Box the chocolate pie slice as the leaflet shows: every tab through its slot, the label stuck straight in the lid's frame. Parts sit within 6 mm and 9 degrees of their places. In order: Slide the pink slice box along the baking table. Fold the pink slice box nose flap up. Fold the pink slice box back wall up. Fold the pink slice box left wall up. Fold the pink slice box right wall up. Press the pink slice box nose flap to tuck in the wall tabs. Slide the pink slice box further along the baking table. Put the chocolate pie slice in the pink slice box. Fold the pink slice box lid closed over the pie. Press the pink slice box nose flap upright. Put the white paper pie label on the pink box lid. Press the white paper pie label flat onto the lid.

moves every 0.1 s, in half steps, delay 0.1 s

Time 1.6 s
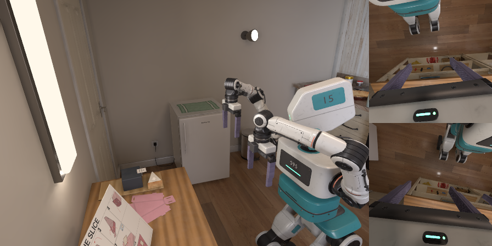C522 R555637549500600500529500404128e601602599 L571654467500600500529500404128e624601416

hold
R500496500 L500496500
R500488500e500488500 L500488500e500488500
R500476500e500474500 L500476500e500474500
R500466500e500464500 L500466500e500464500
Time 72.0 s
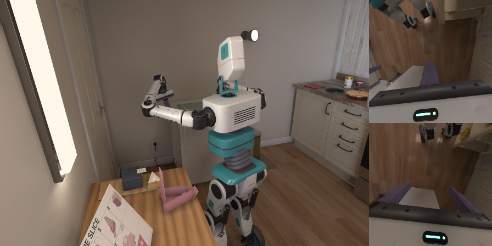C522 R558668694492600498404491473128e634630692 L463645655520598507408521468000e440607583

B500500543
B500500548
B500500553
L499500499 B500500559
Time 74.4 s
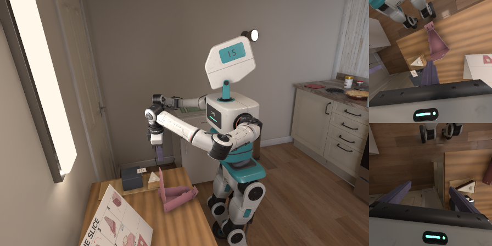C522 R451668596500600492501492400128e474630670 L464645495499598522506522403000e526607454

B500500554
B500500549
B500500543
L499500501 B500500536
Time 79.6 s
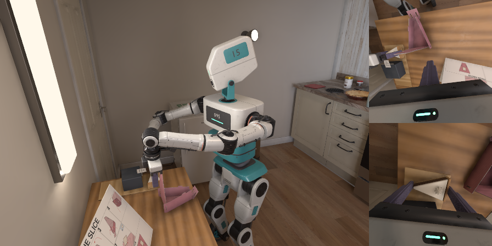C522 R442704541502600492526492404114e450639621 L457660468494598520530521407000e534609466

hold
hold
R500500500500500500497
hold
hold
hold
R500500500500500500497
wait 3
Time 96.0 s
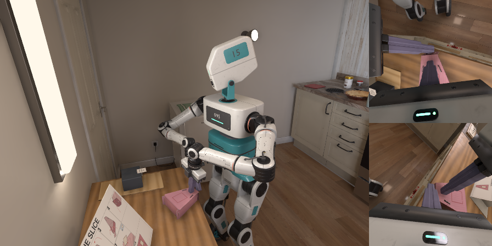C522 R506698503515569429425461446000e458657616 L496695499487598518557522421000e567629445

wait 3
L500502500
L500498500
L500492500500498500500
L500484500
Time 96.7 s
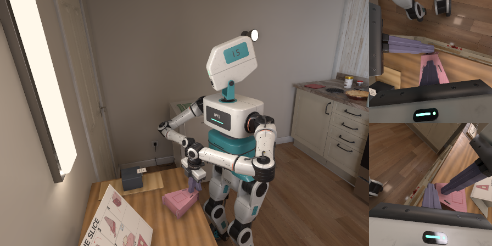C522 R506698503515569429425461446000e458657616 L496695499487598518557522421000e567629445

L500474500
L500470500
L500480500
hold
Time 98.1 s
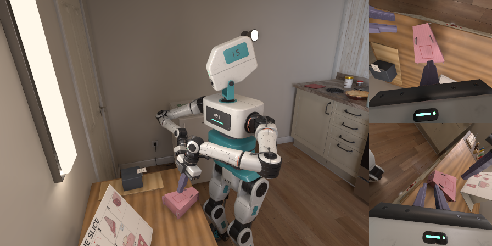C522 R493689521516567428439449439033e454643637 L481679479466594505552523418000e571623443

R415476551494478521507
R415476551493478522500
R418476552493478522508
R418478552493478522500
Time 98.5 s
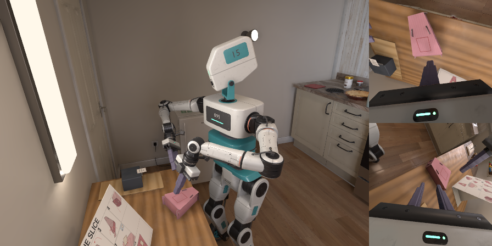C522 R475683533517566427458438434048e457630655 L478677476461592503551524417000e572623443

R419476550492476521507
R420478552492476521500
R419478553491478524508
R418476552491478524500
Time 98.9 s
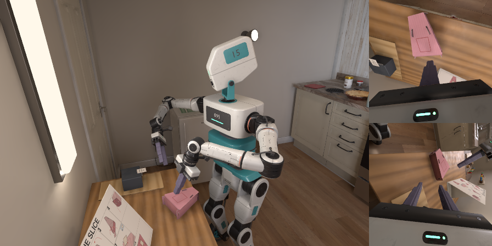C522 R459679542519564426477430433055e463626665 L478677476461592503551524417000e572623443

R418476552493478522507
R418478552493478522500e505488509
R419482550490480522506
R427504541482482519500
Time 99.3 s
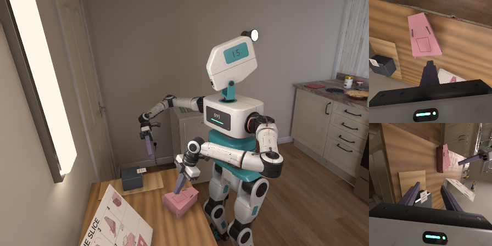C522 R438673555520563425503423437076e466625669 L478678476461592503551524417000e572623443

R440530532477484513500
R465536515480492507500
R490530501486496502500e500530494
R502524493489498499500e506550495
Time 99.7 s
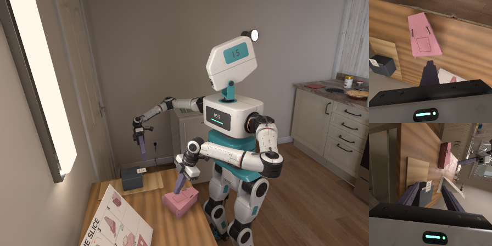C522 R428678561523552418514415450076e465628668 L478678476461592503551524417000e572623443

R503526495492500497500e514568495
R500528497493502498500e519572494
R499526499492502499500e520572490
R499524499490500498500e521570484
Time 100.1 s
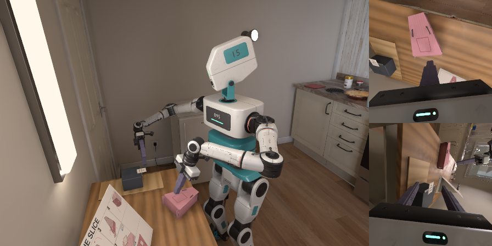C522 R428684560524546415513411456076e468641666 L478677476461592503551524417000e572623443

R499518499493500498500e514548485
Re509520495
hold
hold
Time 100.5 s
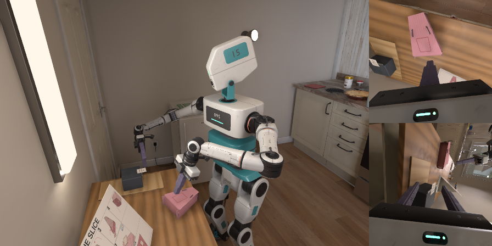C522 R428687560525542413512409459076e471651664 L478677476461592503551524417000e572623443

R500500500
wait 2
R499504472500502500460
R499508445500502500460
R505508439499500499460 L499500499
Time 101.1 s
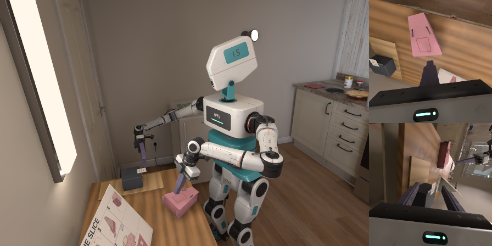C522 R428687558524543413512410459076e470652663 L478677476461592503551524417000e572623443

R507506454
R504504475500500500460
R502500493500502500472
R500500500
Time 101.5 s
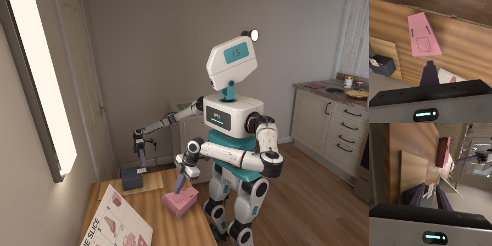C522 R429688548525542413512409460036e468656656 L478677476461592503551524417000e572623443

R501500501500500500500
hold
R500500500500500500494
hold
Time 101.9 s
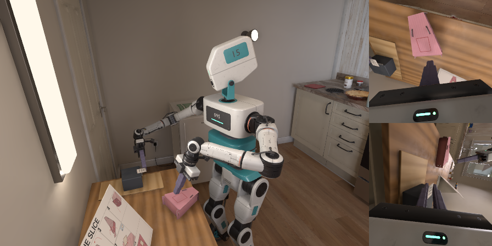C522 R429688548524542413511409459015e468656657 L478677476461592503551524417000e572623443

R500500500500500500493
hold
R501494499
R503466497
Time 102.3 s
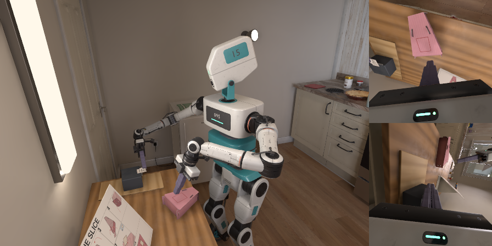C522 R429688548524542413511409459000e468656657 L478677476461592503551524417000e572623443

R508438491501498501500
R533446468501492501500
R559470443501488501500
R572488428503486500500
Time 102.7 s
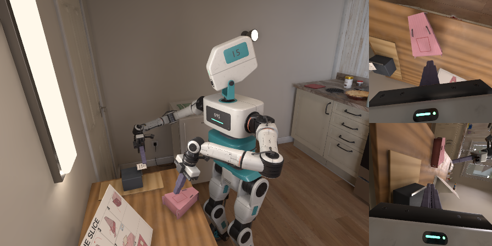C522 R432679544526543413513410459000e467653657 L478677476461592503551524417000e572623443

R575496425503486500500
R578502425500484500500
R578502425500484500500
R577502424501486501500
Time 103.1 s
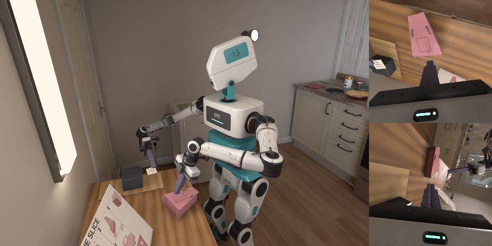C522 R449678528535544418518410459000e464656648 L478677476461592503551524417000e572623443

R577502424501486501500
R575502425503484500500
R575502425503484500500e486504427
R575506425501486501500
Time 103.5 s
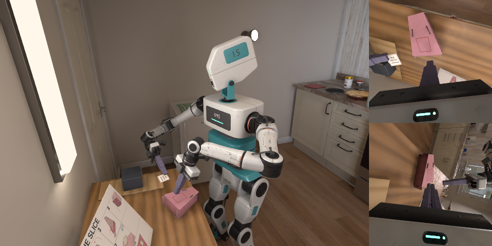C522 R466678512544546423523411460000e461660633 L478677476461592503551524417000e572623443

R572516428501488501500
R559544437501492501500
R541566450
R521548473
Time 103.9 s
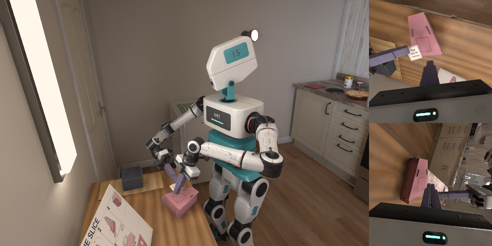C522 R481683496551547428528412462000e461662617 L478677476461592503551524417000e572623443

R506516492500500500500
hold
hold
hold
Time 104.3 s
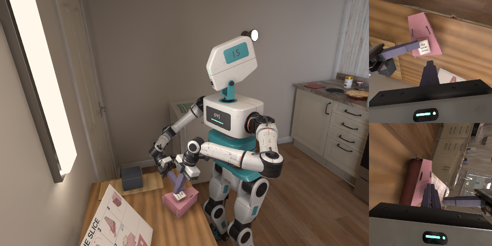C522 R484689492551547428528412462000e463665614 L478677476461592503551524417000e572623443

R500506503 L517528528
R501512504 L532556554
R501516504 L531564553
R499512501 L520558538
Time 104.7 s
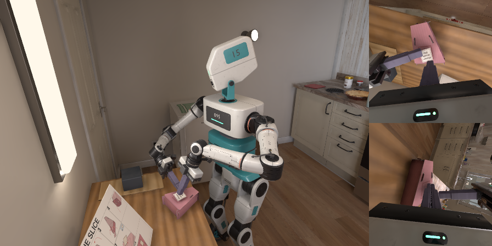C522 R484691493551547428528412462000e463665615 L482685483461592503551524417000e573626443

R500508500 L511542522
L504524507
L501516501
L500516500
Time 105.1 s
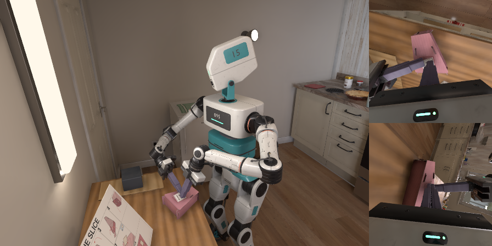C522 R484692493551547428528412462000e464666615 L485693487461592503551524417000e573630443

hold
R499498499500500500510
R500498500500500500507
hold
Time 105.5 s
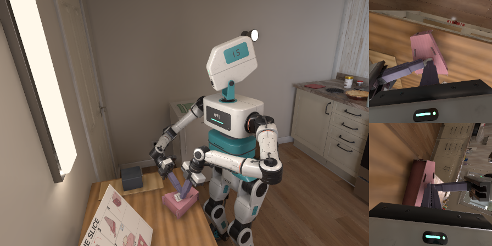C522 R484692493551548428528412461000e464666615 L485694487461592503551524417000e573631443

hold
hold
hold
R499502499500500500504
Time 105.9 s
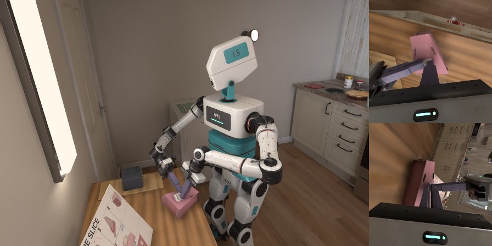C522 R484692493551547428528412462005e464666615 L485694487461592503551524417000e573631443

hold
R497500503
R489498512
R482494524
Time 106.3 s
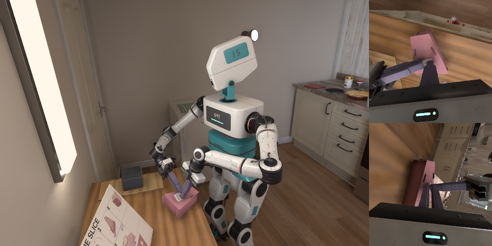C522 R484692494551547428528412462007e464666615 L485694487461592503551524417000e573631443

R477478531
R478458533501500501516 L499504499
R481444530515498511500 L491494502
R484442530531498520516 L483482505e483486502
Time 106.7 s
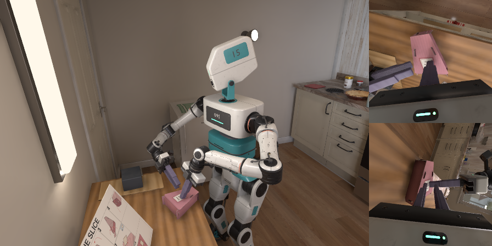C522 R479685500550550429529413460023e462663621 L485694487462592503551524417000e573631443

R487440530538500525500 L471484507
R487444530535500525500 L468498509
R492466518522500515500 L478512509
R497490505 L491520502
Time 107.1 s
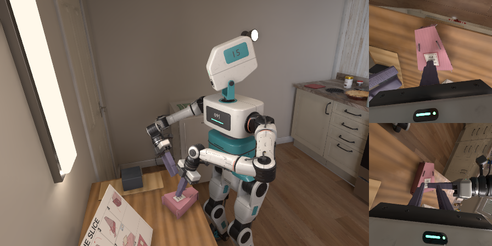C522 R476673506539573444543432441039e453646616 L479692489462592503551524417000e567629445

L497514500
L500504500
L499486499
L499466493500500500514
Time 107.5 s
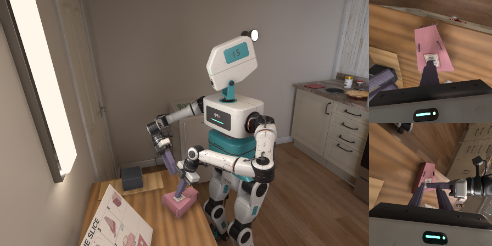C522 R476673507539574446543433440039e452644615 L478694489462592503551524417000e566630445

L500444476
L502434460500500500527
L502432451
L500434449500500500522
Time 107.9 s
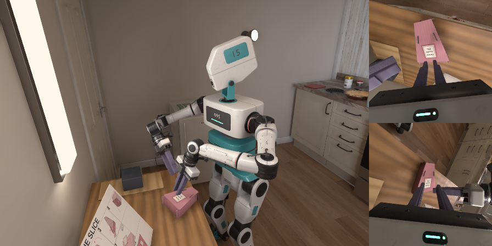C522 R476673507539574446543433440039e452644615 L478681483461592503551524417027e569625444

L502434451
L503438455
L500462470
L499488490
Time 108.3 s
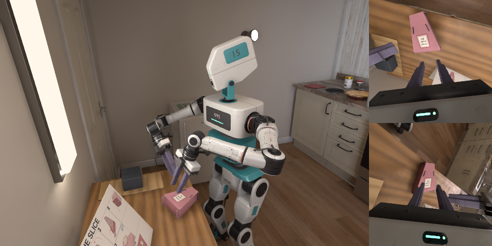C522 R476673507539574446543433440039e452644615 L479668472461592503551524417040e573620442

hold
hold
hold
hold
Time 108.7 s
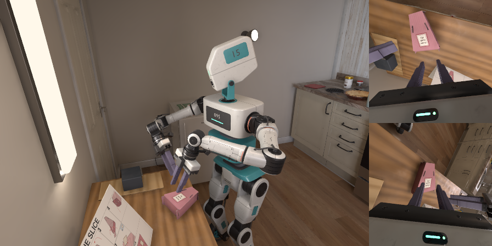C522 R476673507539574446543433440039e452644615 L479667472461592503551524417040e573619442

hold
hold
hold
hold
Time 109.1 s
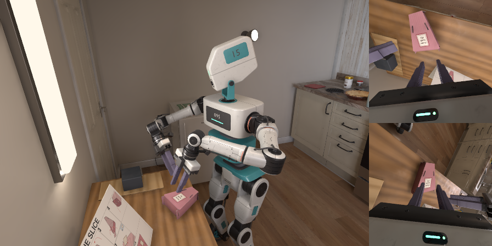C522 R476673507539574446543433440039e452644615 L479667472461592503551524417040e573619442

done
